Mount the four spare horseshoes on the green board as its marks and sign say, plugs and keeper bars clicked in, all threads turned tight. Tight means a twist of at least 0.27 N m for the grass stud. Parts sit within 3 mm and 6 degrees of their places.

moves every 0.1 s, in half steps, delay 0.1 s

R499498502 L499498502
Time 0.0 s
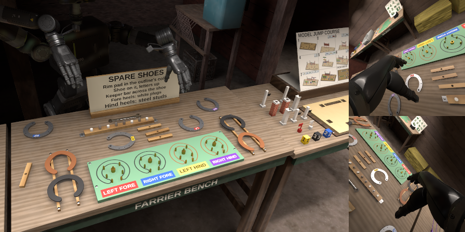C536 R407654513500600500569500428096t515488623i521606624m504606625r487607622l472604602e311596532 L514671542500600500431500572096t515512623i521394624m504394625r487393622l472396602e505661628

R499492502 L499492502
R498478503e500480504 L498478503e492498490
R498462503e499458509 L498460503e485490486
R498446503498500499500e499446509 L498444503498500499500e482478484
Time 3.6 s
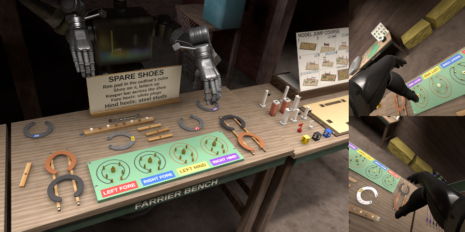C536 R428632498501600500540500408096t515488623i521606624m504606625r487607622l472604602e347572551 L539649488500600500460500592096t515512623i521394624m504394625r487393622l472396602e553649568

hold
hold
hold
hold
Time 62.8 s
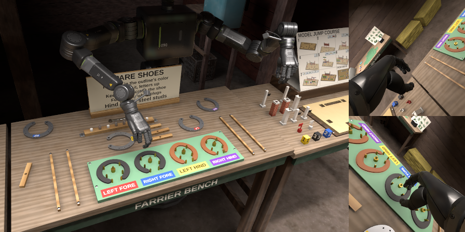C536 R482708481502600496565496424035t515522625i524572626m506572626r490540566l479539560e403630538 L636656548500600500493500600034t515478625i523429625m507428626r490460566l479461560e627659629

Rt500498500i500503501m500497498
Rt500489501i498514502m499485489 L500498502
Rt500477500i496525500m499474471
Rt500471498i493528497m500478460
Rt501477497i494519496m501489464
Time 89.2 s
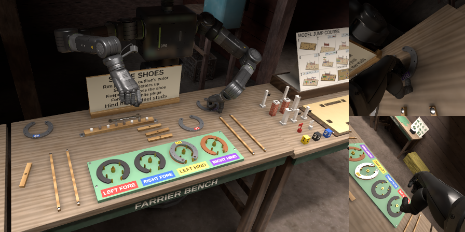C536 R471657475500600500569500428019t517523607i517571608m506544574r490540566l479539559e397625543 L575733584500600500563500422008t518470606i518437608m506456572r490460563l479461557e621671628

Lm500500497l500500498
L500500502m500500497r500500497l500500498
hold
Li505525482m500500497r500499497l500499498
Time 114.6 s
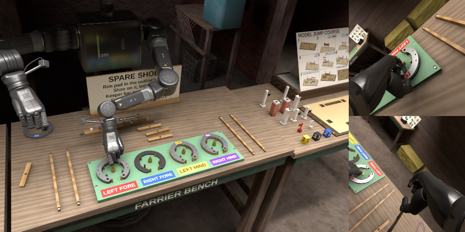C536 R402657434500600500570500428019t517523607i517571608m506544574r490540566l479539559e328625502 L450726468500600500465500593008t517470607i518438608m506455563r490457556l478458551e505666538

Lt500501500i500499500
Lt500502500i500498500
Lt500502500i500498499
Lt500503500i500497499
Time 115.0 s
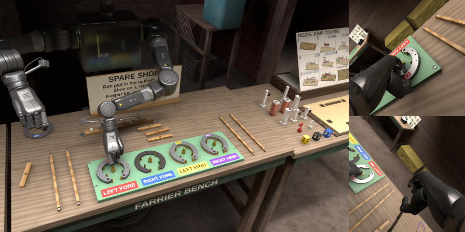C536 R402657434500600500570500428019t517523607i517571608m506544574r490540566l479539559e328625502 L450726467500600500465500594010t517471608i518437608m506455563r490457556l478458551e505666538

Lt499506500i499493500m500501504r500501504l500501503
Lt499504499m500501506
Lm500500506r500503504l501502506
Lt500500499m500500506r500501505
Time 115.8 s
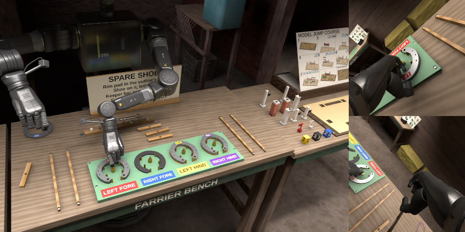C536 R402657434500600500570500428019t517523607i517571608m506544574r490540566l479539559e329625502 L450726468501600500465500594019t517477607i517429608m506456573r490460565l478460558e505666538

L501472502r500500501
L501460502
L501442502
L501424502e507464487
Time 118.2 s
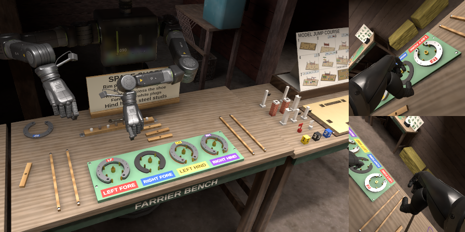C536 R420658451501600501570500428019t517523607i517571608m506544574r490540566l479539559e348625520 L468704485501600500465500594019t517477606i517429608m506456574r490460566l478461559e527655553

hold
hold
hold
hold
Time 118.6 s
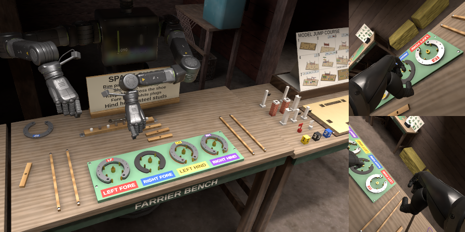C536 R423656453500600500570500428019t517523607i517571608m506544574r490540566l479539559e348625520 L470704486500600500464500593019t517477606i517429608m506456574r490460566l478461559e528655553

hold
hold
R490506516500492500500 L505478505
R475516527500484500500 L509456506
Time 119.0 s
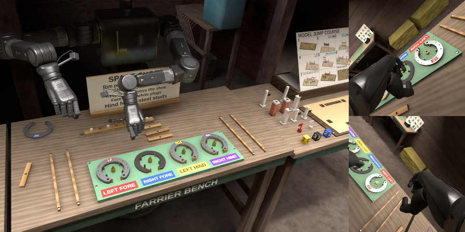C536 R422657452500600500570500429019t517523607i517571608m506544574r490540566l479539559e348625520 L469704486501600500464500593019t517477607i517429608m506456574r490460566l478461559e528655553

R454532541500472500500 L515432508500502500500
R441544550500460500500 L528418513500504500500
R426554561500444500500 L555408519500506500500e555452511
R421558566500432500500 L583408530500508500500
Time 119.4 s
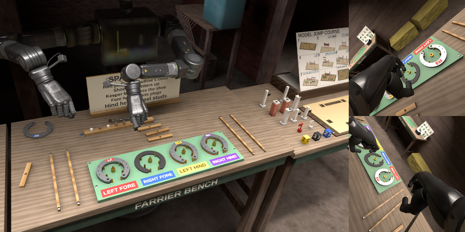C536 R412664460500600500584500446019t517523607i517571608m506544574r490540566l479539559e341628527 L473690487500600500466500594019t517477607i517429608m506456574r490460566l478461559e532650553

R421558568500424500500 L608422538500508500500
R425556565500422500500 L620442542500508500500
R426554563500418500500 L626458542502508500500e601482571
R429554559500418500500 L625466544502510500500e596482580
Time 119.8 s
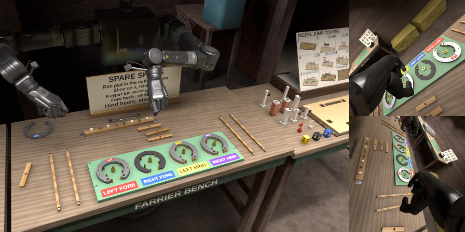C536 R396677473500600500600500494019t517523607i517571608m506544574r490540566l479539559e333632536 L495676494501600499471501596019t517477606i517429608m506456574r490460566l478461559e550643561

R427554559502416500500 L629468544500510500500
R429554559501416502500 L629470544500510500500
R428554561501416502500 L629470544500510500500
R426554561501418502500 L627470544502510500500
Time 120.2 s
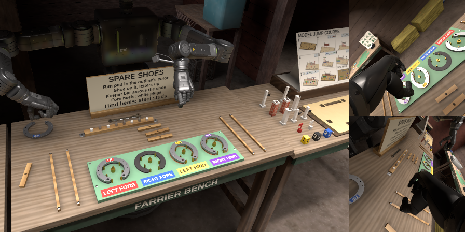C536 R382688484500600499587500549019t517523607i517571608m506544574r490540566l479539559e332633539 L520670503500600500478501598019t517477607i517429608m506456574r490460566l478461559e569641579

R424558560501418502500 L629470546502510500500e553484601
R424564560500418502500 L629470544500508500500e545482599
R429574559500422502500 L629472544500508500500
R431584558501426502500 L629472544500508500500
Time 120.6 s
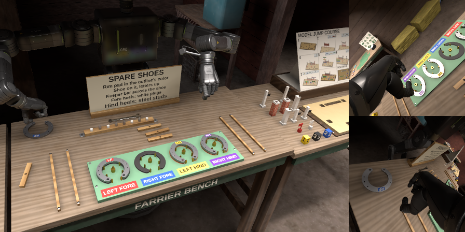C536 R367700496500600499548501588019t517523607i517571608m506544574r490540566l479539559e331633540 L546665511500600500484500599019t517477606i517429608m506456574r490460566l478461559e580638599

R444584547502436500500 L629468544500508500500
R459582534500448500500 L627472544500508500500
R477570519500464500500 L620476540500508500500
R489554510500476502500 L609480536500506500500
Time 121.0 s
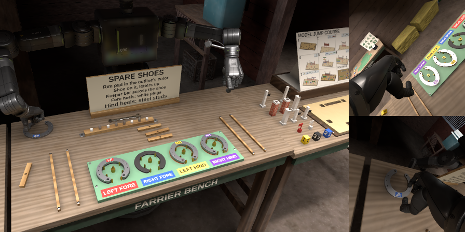C536 R356717505500600500508500600019t517523607i517571608m506544574r490540566l479539559e330635541 L572659520500600500490500600019t517477606i517429608m506456574r490460566l478461559e584636615

R497530503500488502500 L584486528
L561492520500502500500
L532494512
R500498500
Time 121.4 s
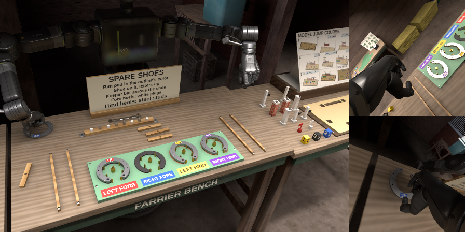C536 R355723505500600500500500600019t517523607i517571608m506544574r490540566l479539559e331637539 L587656525499600500493500600019t517477606i517429608m506456574r490460566l478461559e585636622

L500498502
hold
hold
L502500500
hold
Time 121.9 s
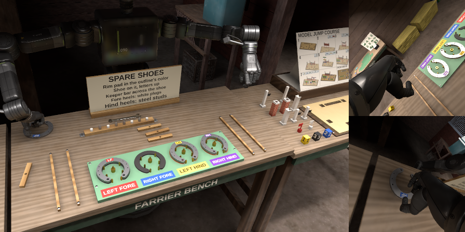C536 R355723505500600500500500600019t517523607i517571608m506544574r490540566l479539559e332637539 L588656525500600500493500600019t517477606i517429608m506456574r490460566l478461559e585636622

R502498500
hold
hold
R500498500
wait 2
R500510500
R500520500
R500528500e508502485
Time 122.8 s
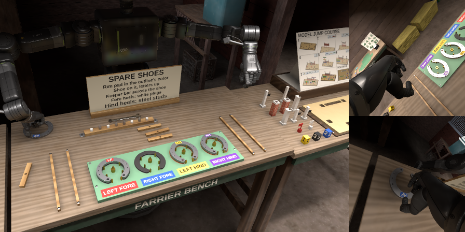C536 R355724505500600500500500600019t517523607i517571608m506544574r490540566l479539559e332637539 L588656525500600500493500600019t517477606i517429608m506456574r490460566l478461559e585636622

R500530500500498498500 Le500494500
R500528498
R500528502
R500522502
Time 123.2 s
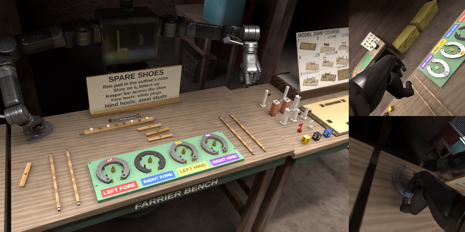C536 R355730505501600500500500600019t517523607i517571608m506544574r490540566l479539559e334638536 L588656525500600500493500600019t517477606i517429608m506456574r490460566l478461559e585635622

R500512502
R501504502
hold
hold
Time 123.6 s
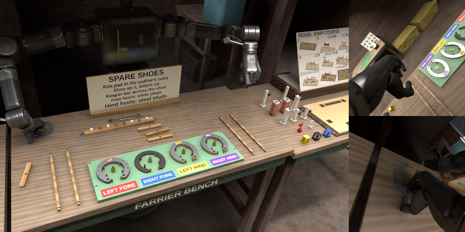C536 R355733505501600500500500600019t517523607i517570607m506544574r490540566l479539559e335639535 L588656525500600500493500600019t517477606i517429608m506456574r490460566l478461559e585635622

Rt501505500i501495501
hold
hold
Ri500495500
Rt500501500i500495500
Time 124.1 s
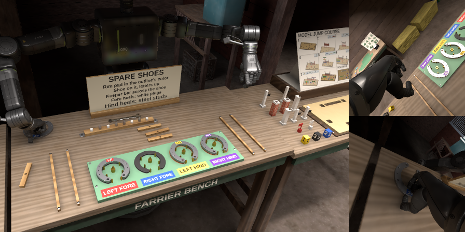C536 R356733505501600500500500600012t517528607i518566608m506544574r490540566l479539559e335639535 L588656525500600500493500600019t517477606i517429608m506456574r490460566l478461559e585635622

Rt500502500i500495500
R500500500t500503500i500501500
Rt500500499i500499499
Rt501509495i502490495m500500499r500501498l500500499
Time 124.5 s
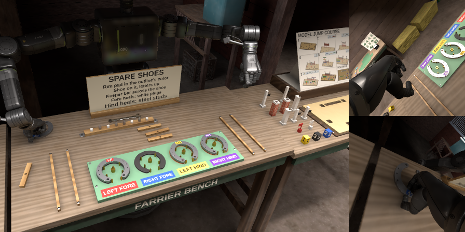C536 R355733505501600500500500600009t517530607i518563608m506544574r490540566l479539559e335639535 L588656525500600500493500600019t517477607i517429608m506456574r490460566l478461559e585635622

Rt502518490i504481489m500500497r500500497l500500497
Rt503524486i505476484r500500497
Rm500500497r500500497l501501497
Rt503525486i506475484m500500497r500500497
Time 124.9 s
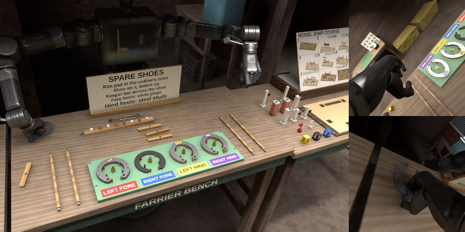C536 R355733505501600500500500600007t518531606i518562608m507544571r490540563l479539557e335639535 L588656525500600500493500600019t517477606i517429608m506456574r490460566l478461559e585635622

Ri505475483m500500497r500500497l501501498
Rt502525485m500500497r500500497l500500498
hold
Rm500500497r500501497l500500498
hold
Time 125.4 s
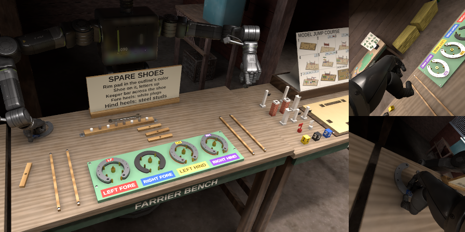C536 R355733505501600500499500600007t518531607i518562608m507544567r490540560l479540554e335639535 L588656525500600500493500600019t517477606i517429608m506456574r490460566l478461559e585635622

R500496502496500499500m500500497l500501498
R500492502492500498500m500501498r500501498
R500484502484500496500
R499476504478502497500
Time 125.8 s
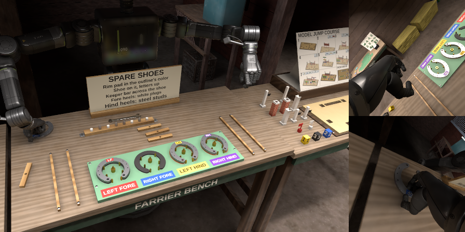C536 R355732505501600498499502600007t518531607i518562609m507544564r490541557l478541551e334638536 L588656525500600500493500600019t517477607i517429608m506456574r490460566l478461559e585635622

R498466508470502495500i506475482r499502499l500501500
R497460514463500491500
R496456518457500490500
R497452520457500490500
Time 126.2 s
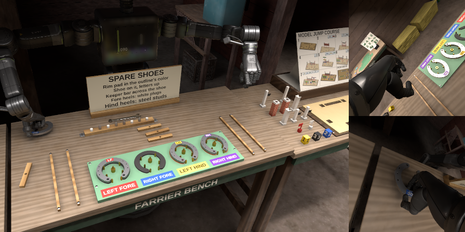C536 R355727505505598478500522598007t518531607i518562609m507545563r490543556l478542551e327633547 L588656525500600500493500600019t517477607i517429608m506456574r490460566l478461559e585635622

R499448514471500493500
R501444506
R504438499498504500500e492498533
R511430498502508500500t503523485i506474478
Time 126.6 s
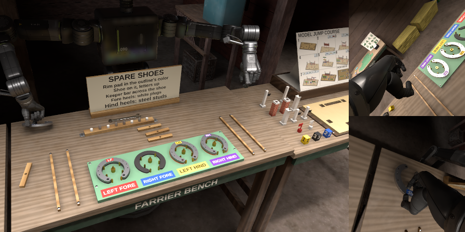C536 R355717507509590458502542591007t517532606i517563610m507545563r490543556l478542551e322627563 L588656526500600500493500600019t517477607i517429608m506456574r490460566l478461559e585635622

R530426495502520500500
R556430490502530500500
R586448485502542499500
R605464481500550498500
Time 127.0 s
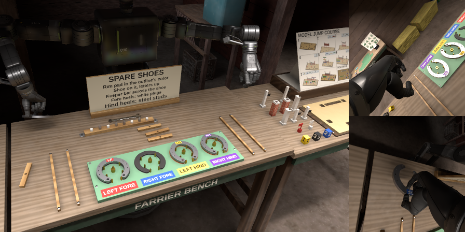C536 R360704506504590458513542590007t517532606i518563610m507545563r490543556l478542551e321627565 L588656525500600500493500600019t517477607i517429608m506456574r490460566l478461559e585636622

R614478479500558498500
R612486479500560500500
R605494479502562500500t504522487i506473478
R601496480500562498500
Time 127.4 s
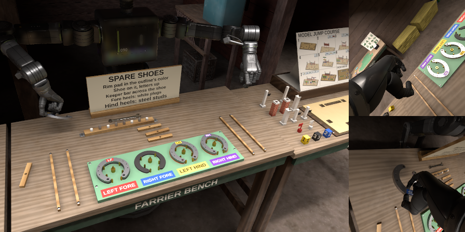C536 R381699502488590459545542579007t517532606i518563610m507545563r490543556l478542551e325630552 L588656525500600500493500600019t517477606i517429608m506456574r490460566l478461559e585636622

R599496482500564498500
R597496481500564498500
R595496481500564498500e547514429
R593496481500566498500e548508433
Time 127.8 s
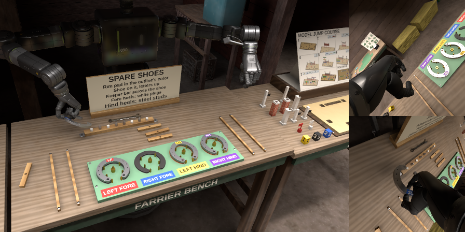C536 R400699498472590468574542553007t517532606i517563610m507545563r490543556l478542551e333635537 L588656525500600500493500600019t517477606i517429608m506456574r490460566l478461559e585636622

R590494482499566498500e554510437
R590496482499566498500e562514436
R588496484500564498500
R588496482500564498500
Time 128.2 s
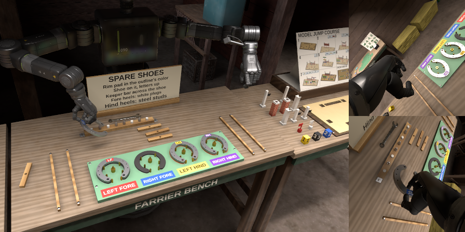C536 R418699494461590483590542515007t517532606i517563610m507545563r490543556l478542551e344637524 L588656525500600500493500600019t517477607i517429608m506456574r490460566l478461559e585635622

R588496482499564498500
R588494482499564498500
R588494482499564498500
R588494482498564500500
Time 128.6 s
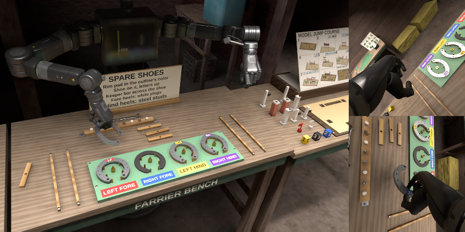C536 R436699491457590501587542475007t517532606i517563610m507545563r490543556l478542551e359640512 L588657525500600500493500600019t517477607i517429608m506456574r490460566l478461559e585635622

R591496480498564500500i507473477e592500460
R591494480498562500500
R595494479498562500500
R599496480499562498500
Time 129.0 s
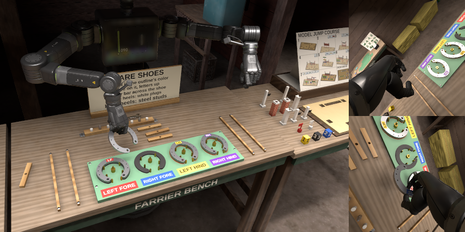C536 R454699487461590519568542440007t517532606i518563610m507545563r490543556l478542551e378641504 L588657525500600500493500600019t517477606i517429608m506456574r490460566l478461559e585635622

R602500477497560497500
R602502478498556500500
R595506481498548500500
R582512484498538500500t504522488i507473476
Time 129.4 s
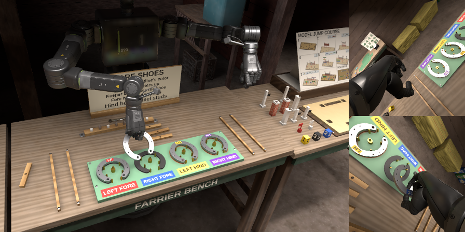C536 R475699483472590533538542418007t517532606i518563610m507545563r490543556l478542551e401643501 L588657525500600500493500600019t517477607i517429608m506456574r490460566l478461559e585635622

R558518489498528500500
R534520494498518500500
R514512495496510499500
hold
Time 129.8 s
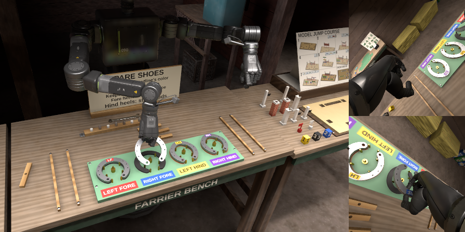C536 R489703481479590539519543412007t518532606i518563610m507545563r490543556l478542551e416645502 L589657525499600500493500600019t517477607i517429608m506456574r490460566l478461559e585635622

R498496501
hold
R498496501
hold
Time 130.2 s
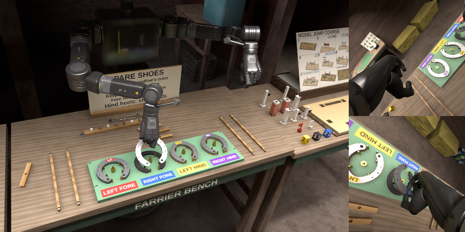C536 R490704481480590538518542411007t518531606i518562609m507545563r490543556l478542551e417645503 L588656525500600500493500600019t517477606i517429608m506456574r490460566l478461559e585635622

hold
R494494501
hold
hold
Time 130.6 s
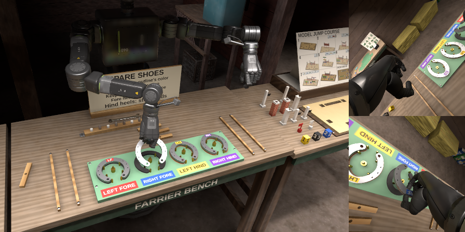C536 R489704480480590538518542411007t518531606i518562609m507545563r490543556l478542551e417645503 L588657525499600500493500600019t517477607i517429608m506456574r490460566l478461559e585635622

hold
R498496500
hold
R498500501
R497506503
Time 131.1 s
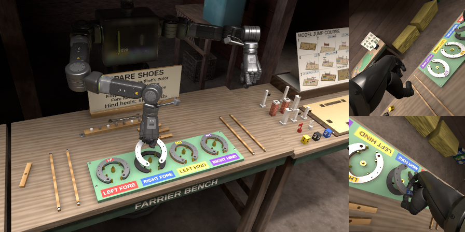C536 R489704480480590538518542411007t518531606i518562609m507545563r490543556l478542551e417645503 L588657525499600500493500600019t517477606i517429608m506456574r490460566l478461559e585635622

R499514504499498498500
R499518504e502502500
R499520504499498498500e500508502
R498520501e501510502
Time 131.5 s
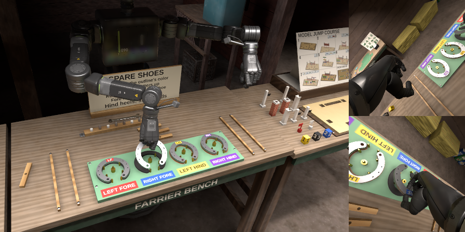C536 R489708481480590538519541411007t518531606i518562609m507545563r490543556l478542551e416647503 L588657525500600500493500600019t517477607i517429608m506456574r490460566l478461559e585635622

R498520501e503512503
R498514500
R497512503495500497500
R494516509487500493500
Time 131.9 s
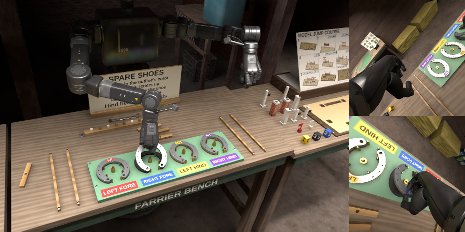C536 R490712481480591538519541411008t518531607i518562609m507545563r490543556l478542551e417649503 L588657525500600500493500600019t517477606i517429608m506456574r490460566l478461559e585635622

R489522512478500489500
R489528514473502485500
R491530514469502484500
R491532514469500484500
